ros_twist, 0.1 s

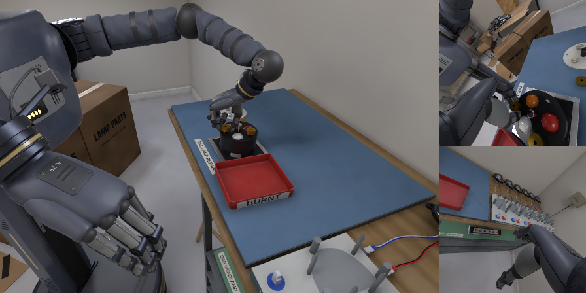R 430 -262 208, 0 0 -100, 100 0 0, 96, tips 15 -12 123, 21 106 124, 4 106 125, -13 107 122, -28 104 102. L 503 196 105, 0 0 -100, 98 -20 0, 19, tips 15 -29 124, 24 -62 126, 6 -63 125, -10 -40 66, -21 -39 59. Base. Camera 595 -430 497, -14 79 -59, 98 18 1

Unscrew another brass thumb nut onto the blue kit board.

right_twist: {linear: {x: 0.000, y: 0.000, z: 0.000}, angular: {x: 0.00, y: 0.00, z: 0.00}}
right_gripper: {position: 0.096}
right_thumb: {thumb_x: 0.000, thumb_y: 0.000, thumb_z: 0.000}
right_index: {index_x: 0.000, index_y: 0.000, index_z: 0.000}
right_middle: {middle_x: 0.000, middle_y: 0.000, middle_z: 0.000}
right_ring: {ring_x: 0.000, ring_y: 0.000, ring_z: 0.000}
right_little: {little_x: 0.000, little_y: 0.000, little_z: 0.000}
left_twist: {linear: {x: 0.000, y: 0.000, z: 0.005}, angular: {x: 0.00, y: 0.00, z: 0.47}}
left_gripper: {position: 0.002}
left_thumb: {thumb_x: 0.010, thumb_y: -0.024, thumb_z: -0.014}
left_index: {index_x: -0.011, index_y: 0.010, index_z: -0.006}
left_middle: {middle_x: 0.000, middle_y: 0.021, middle_z: -0.006}
left_ring: {ring_x: 0.000, ring_y: 0.000, ring_z: 0.000}
left_little: {little_x: 0.000, little_y: 0.000, little_z: 0.000}
cmd_vel: {linear: {x: 0.000, y: 0.000}, angular: {z: 0.00}}
